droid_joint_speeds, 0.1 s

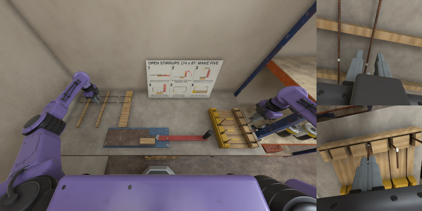R joints 115 95 59 95 -61 -101 -57, 411 -559 134, 0 0 -100, -100 0 0, 3. L joints 65 43 115 45 -77 -100 -60, 613 459 49, 0 0 -100, -100 0 0, 26. Torso joints 827. Base. Head 0 55. Camera 122 0 682, 57 0 -82, 0 -100 0

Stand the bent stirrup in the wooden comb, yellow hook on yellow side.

[-0.08, -0.05, -0.13, -0.04, -0.11, 0.29, -0.12, 0.99, -0.04, -0.03, -0.05, -0.07, -0.02, 0.12, -0.08, 0.73, 0.000, 0.000, 0.000, 0.00, 0.00, 0.00]
